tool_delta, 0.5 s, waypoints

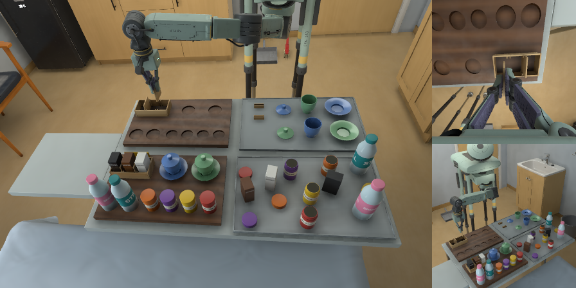R -298 661 876, 1 100 1, -99 0 15, 3. Base. Camera 804, -8 76 65, 100 10 0

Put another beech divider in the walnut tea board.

R503515525500501494497 B500500500
